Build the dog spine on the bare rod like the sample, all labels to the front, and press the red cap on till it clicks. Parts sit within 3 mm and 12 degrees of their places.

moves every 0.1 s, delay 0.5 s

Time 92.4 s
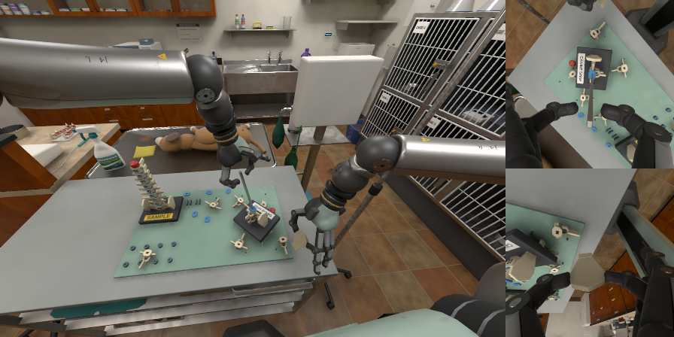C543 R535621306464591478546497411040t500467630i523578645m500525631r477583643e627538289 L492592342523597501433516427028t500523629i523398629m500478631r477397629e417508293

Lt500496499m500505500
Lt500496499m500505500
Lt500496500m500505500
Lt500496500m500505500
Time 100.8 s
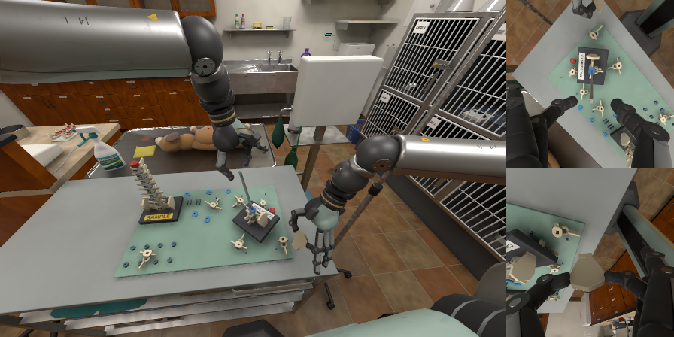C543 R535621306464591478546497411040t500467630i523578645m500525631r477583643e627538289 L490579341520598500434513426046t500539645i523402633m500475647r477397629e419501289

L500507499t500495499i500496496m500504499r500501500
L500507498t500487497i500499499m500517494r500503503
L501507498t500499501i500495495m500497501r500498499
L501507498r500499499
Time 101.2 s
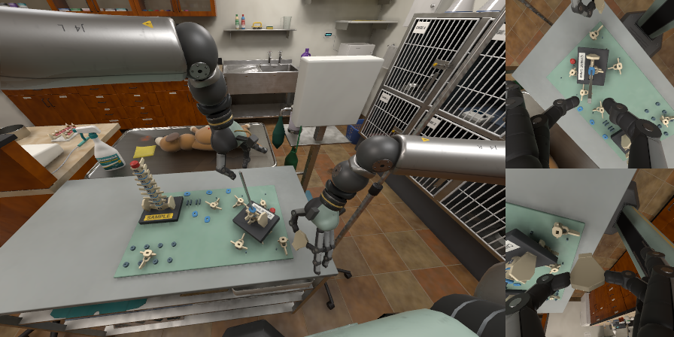C543 R535621306464591478546497411040t500467630i523578645m500525631r477583643e627538289 L490582341522598500434514426030t500527645i523402633m500479646r477397629e417503290

L501507498m500487504r500498498
L500507498m500494501
L500507498t500501500
L500507498
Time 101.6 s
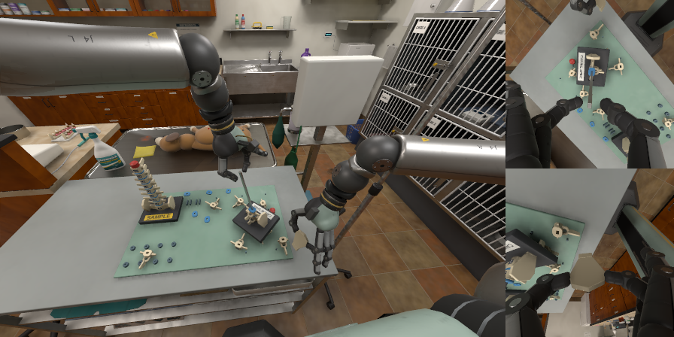C543 R535621306464591478546497411040t500467630i523578645m500525631r477583643e627538289 L490585341522598500434514426019t500522644i523403634m500486645r477399630e417505291

L501507499
L501507499
L501506498
L500504498
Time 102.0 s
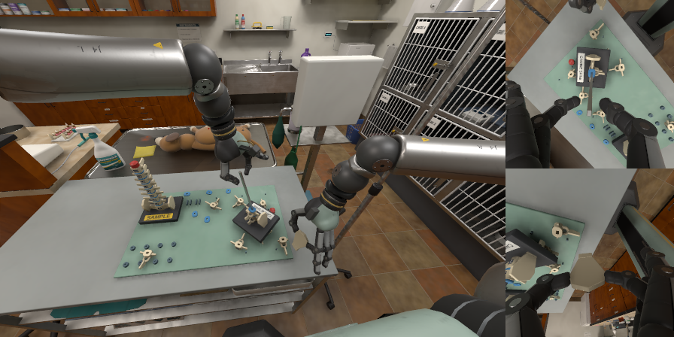C543 R535621306464591478546497411040t500467630i523578645m500525631r477583643e627538289 L491588341522598500434514426027t500523645i523402633m500478647r477398629e417507292

hold
hold
hold
hold
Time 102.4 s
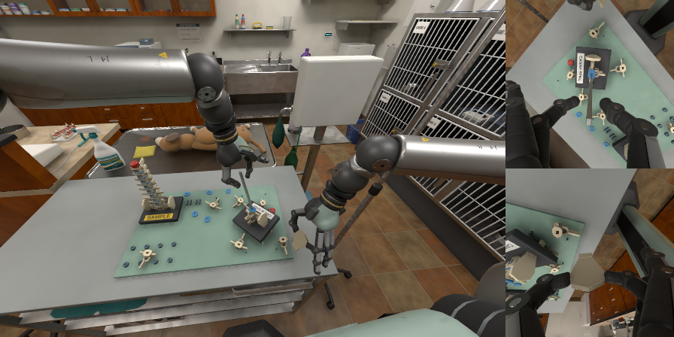C543 R535621306464591478546497411040t500467630i523578645m500525631r477583643e627538289 L492592341522598500434514426028t500523645i523402633m500478647r477398629e417509294

hold
L500500499
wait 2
L499499499
hold
Lt500498500m500502500
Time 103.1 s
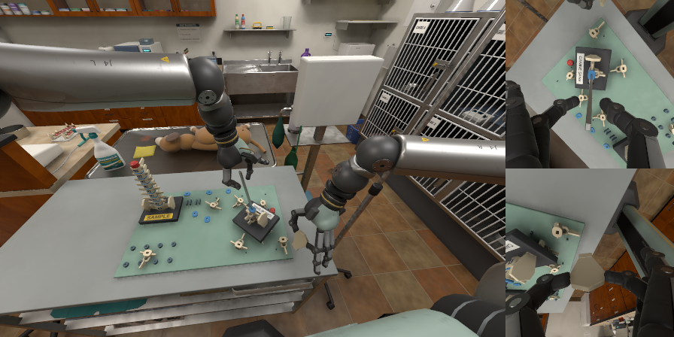C543 R535621306464591478546497411040t500467630i523578645m500525631r477583643e627538289 L492593341522598500434514426028t500523645i523402633m500478647r477398629e417509294

Lt500495500m500505500
L499499498
Lt500495500m500505500
Lt500495500m500505500
Lt500495500m500505500
Lt500495500m500505500
Lt500495500m500505500
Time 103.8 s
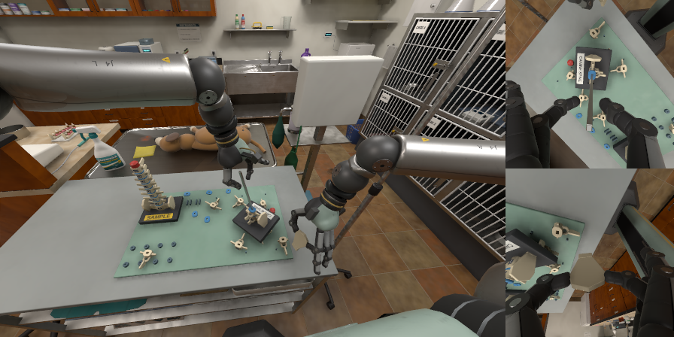C543 R535621306464591478546497411040t500467630i523578645m500525631r477583643e627538289 L492593341522598500434514426025t500522645i523402633m500479647r477398629e417509294

Lt500495500m500505500
Lt500495500m500505500
Lt500497500m500505500
Lt500501500m500503500
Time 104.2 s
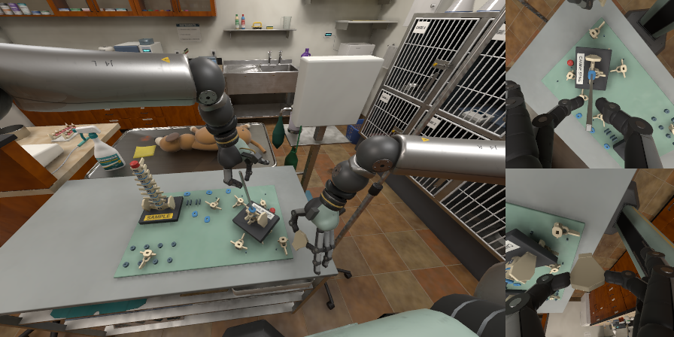C543 R535621306464591478546497411040t500467630i523578645m500525631r477583643e627538289 L492593341522598500434514426014t500517645i523402633m500485647r477398629e417509294

Lt500489495i500497497m500516492r500502502
Lt500479488i500499500m500531480r500504504
Lt500471482i500503502m500540469r500506505
Li500505504m500539471r500506505
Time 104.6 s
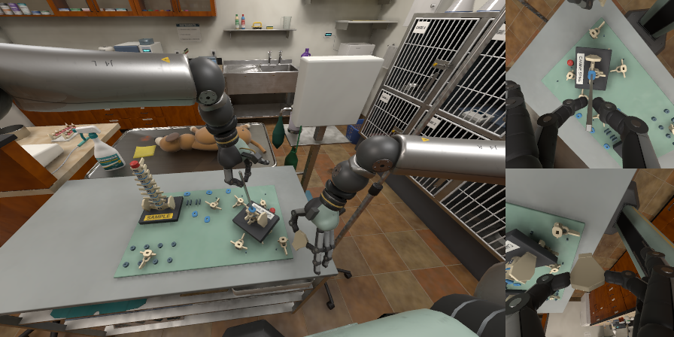C543 R535621306464591478546497411040t500467630i523578645m500525631r477583643e627538289 L492593341522598500434514426003t500512645i523402633m500490647r477398629e417509294

Li500506505r500506505
Li500507505r500506505
Lr500507505
hold
Li500504502
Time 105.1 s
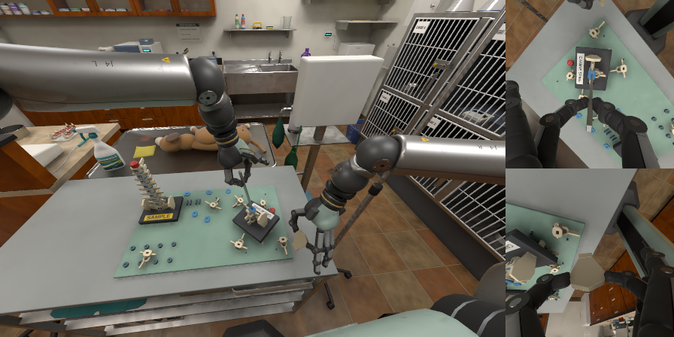C543 R535621306464591478546497411040t500467630i523578645m500525631r477583643e627538289 L492594341522598500434514426000t500510644i523404635m500493646r477402633e417509294

Lt500473484i500504502r500505503
hold
L499497498i500505502r500505503
hold
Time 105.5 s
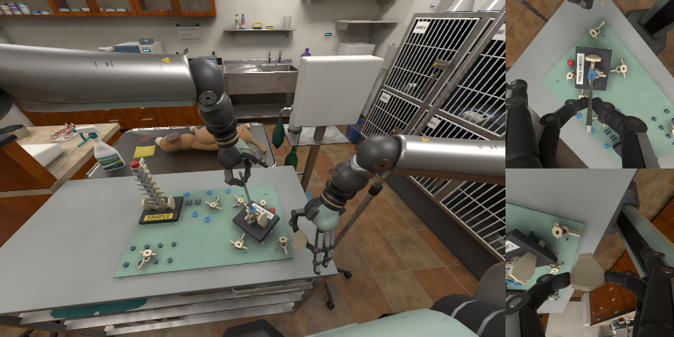C543 R535621306464591478546497411040t500467630i523578645m500525631r477583643e627538289 L492594341522598500434514426000t500510644i523411640m500493646r477409639e417509294

Li500505502r500503501
Li500505502r500502501
L500497498
L503496498500500502500r500503501
L505496497500500503500e516492500
L507495497501500504500e517492500
L507494497501500504500r500503501e517494501
L506494497501500504500
